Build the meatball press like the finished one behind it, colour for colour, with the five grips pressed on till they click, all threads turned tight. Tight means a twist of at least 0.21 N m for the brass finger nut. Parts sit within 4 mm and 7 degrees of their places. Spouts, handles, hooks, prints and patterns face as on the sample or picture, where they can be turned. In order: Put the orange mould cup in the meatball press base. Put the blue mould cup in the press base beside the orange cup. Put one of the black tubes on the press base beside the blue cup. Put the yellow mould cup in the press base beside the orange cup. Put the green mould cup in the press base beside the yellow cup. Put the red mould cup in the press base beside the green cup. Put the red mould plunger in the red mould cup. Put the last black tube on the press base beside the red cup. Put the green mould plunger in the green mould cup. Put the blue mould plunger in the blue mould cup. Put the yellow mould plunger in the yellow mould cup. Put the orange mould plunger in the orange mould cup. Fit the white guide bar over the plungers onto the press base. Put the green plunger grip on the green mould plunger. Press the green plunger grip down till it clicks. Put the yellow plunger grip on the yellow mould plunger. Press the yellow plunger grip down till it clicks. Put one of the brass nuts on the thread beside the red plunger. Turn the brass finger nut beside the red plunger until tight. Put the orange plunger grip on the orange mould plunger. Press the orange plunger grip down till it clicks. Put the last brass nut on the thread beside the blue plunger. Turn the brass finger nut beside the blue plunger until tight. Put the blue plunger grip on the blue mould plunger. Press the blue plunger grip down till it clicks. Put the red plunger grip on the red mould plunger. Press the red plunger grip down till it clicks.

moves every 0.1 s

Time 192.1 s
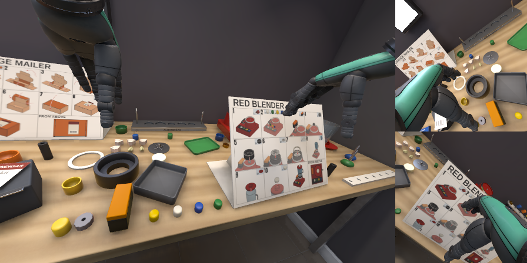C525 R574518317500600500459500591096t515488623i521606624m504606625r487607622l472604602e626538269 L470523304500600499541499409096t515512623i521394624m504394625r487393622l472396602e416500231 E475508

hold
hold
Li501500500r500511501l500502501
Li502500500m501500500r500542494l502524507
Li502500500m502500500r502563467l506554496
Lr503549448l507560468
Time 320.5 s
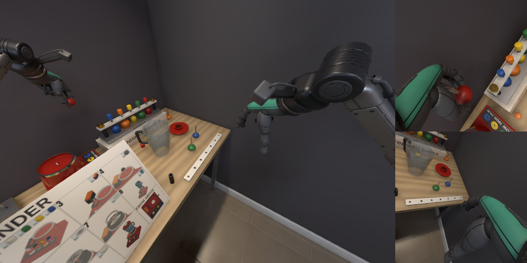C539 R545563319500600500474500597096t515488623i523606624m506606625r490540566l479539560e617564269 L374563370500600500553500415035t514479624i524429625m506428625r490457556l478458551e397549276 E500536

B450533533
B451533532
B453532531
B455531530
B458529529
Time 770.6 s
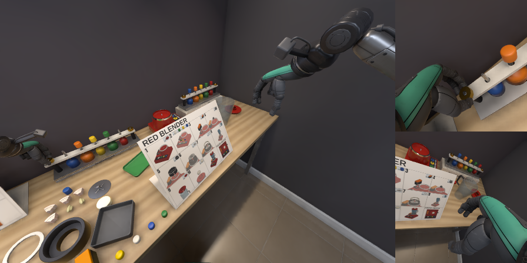C539 R561552344500600500474500597063t515507625i524585625m506585625r490540566l478539559e622540266 L339618339500600499560500420021t523472625i524433626m505439624r490458557l478458551e380555240 E500536

L503500503501492500500t485478492i498514496m502504498r499499499
L502499503501491500500t493489497i499507498m501502499
L502500503500495499500t501500500i500499500m500501500r501500500
Lt502501500m500499500
Lt502501500i500498500m500498500
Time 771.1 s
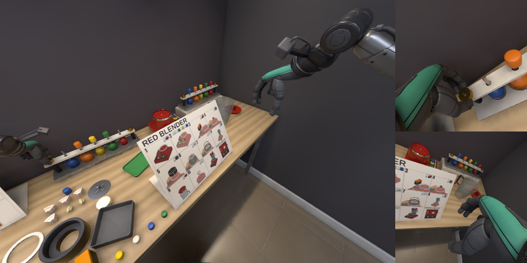C539 R561552344500600500474500597063t515507625i524585625m506585625r490540566l478539559e622540266 L339618339500600500567500426025t522474625i524433626m505437625r491458556l478458551e380555241 E500536

Lt501501500i500497500m500498500
Lt500502500i500497500m500498500
Lt497505500i500495500m500492500r500501504l501502502
Lt495504500m501492500l500501503
Lt494503500i499498500r500503504l500502506
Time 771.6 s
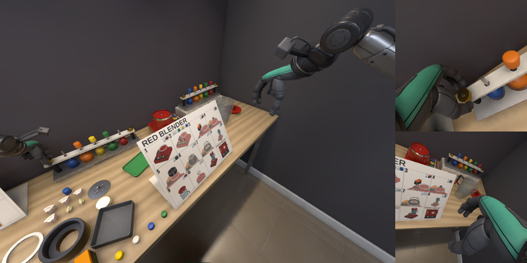C539 R561552344500600500474500597063t515507625i524585625m506585625r490540566l478539559e622540266 L340618339500600500567500426036t519479625i524427626m505428625r491459560l478460554e380555241 E500536

Lr499501505
L500499500t497500500l500500503
Lr500499503l501500502
Lr500500502
Lr500500502
Ll500500501
L500499500
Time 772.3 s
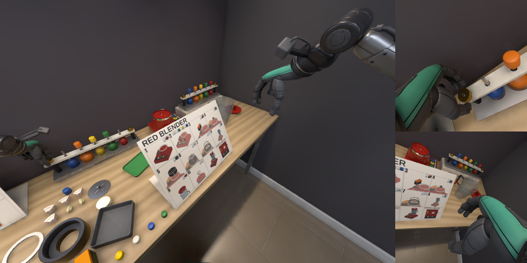C539 R561552344500600500474500597063t515507625i524585625m506585625r490540566l478539559e622540266 L340618339500600500567500426037t515479625i523427626m506427625r490460566l479461559e380555241 E500536

L500493500
L500485499
L500477499
L500474499
L500476500
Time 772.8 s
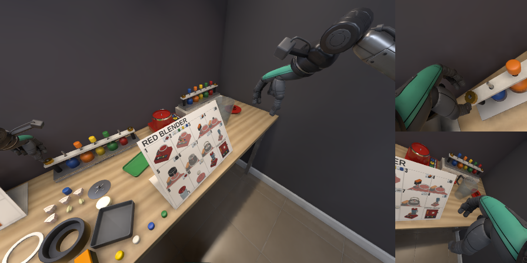C539 R561552344500600500474500597063t515507625i524585625m506585625r490540566l478539559e622540266 L340609339500600500567500426037t515479625i523427626m506427625r490460566l479461559e379552239 E500536

L500482500
L500490500
hold
hold
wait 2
Le502509500
